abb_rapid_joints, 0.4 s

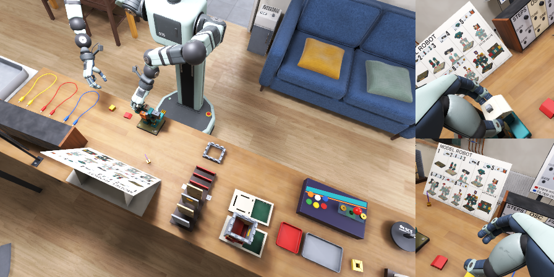R joints 153 50 -5 128 -8 4 -26, 450 -218 203, -1 58 -82, 100 0 -1, 36, tips 13 15 105, 19 64 105, 5 63 106, -8 34 55. L joints 115 10 62 117 56 28 18, 465 -17 168, 2 -24 -97, -100 0 -2, 30, tips 13 -17 104, 19 -59 105, 5 -59 105, -8 -35 47. Torso joints 769. Base. Camera 964 521 1154, -43 -13 -89, -40 91 6
T_ROB_R: MoveAbsJ [152.7,49.7,-5.4,127.9,-8.0,3.9,-26.4], vmax, fine, tool0;
T_ROB_R: g_MoveTo 36.1;
T_ROB_R: Set_thumb [12.6,14.7,104.5];
T_ROB_R: Set_index [19.4,63.7,105.3];
T_ROB_R: Set_middle [5.4,63.3,105.6];
T_ROB_R: Set_ring [-8.2,33.6,55.3];
T_ROB_L: MoveAbsJ [114.8,10.2,61.8,116.9,56.3,28.3,18.0], vmax, fine, tool0;
T_ROB_L: g_MoveTo 29.5;
T_ROB_L: Set_thumb [12.5,-16.8,104.4];
T_ROB_L: Set_index [19.4,-58.9,105.4];
T_ROB_L: Set_middle [5.4,-59.0,104.9];
T_ROB_L: Set_ring [-8.3,-35.2,47.0];
Set_torso [769.4];
Set_base [0.0,0.0,0.0];

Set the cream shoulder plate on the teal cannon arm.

T_ROB_R: MoveAbsJ [152.8,49.8,-5.5,127.9,-8.0,3.9,-26.4], vmax, fine, tool0;
T_ROB_R: g_MoveTo 36.2;
T_ROB_R: Set_thumb [12.5,14.9,104.5];
T_ROB_R: Set_index [19.5,64.3,105.3];
T_ROB_R: Set_middle [5.5,63.2,105.7];
T_ROB_R: Set_ring [-8.2,33.6,55.4];
T_ROB_L: MoveAbsJ [114.7,10.1,61.7,117.0,56.2,28.5,18.1], vmax, fine, tool0;
T_ROB_L: g_MoveTo 42.0;
T_ROB_L: Set_thumb [12.4,-9.5,104.4];
T_ROB_L: Set_index [19.5,-66.8,105.4];
T_ROB_L: Set_middle [5.5,-67.5,104.9];
T_ROB_L: Set_ring [-8.3,-34.7,50.0];
Set_base [0.2,-0.1,0.0];
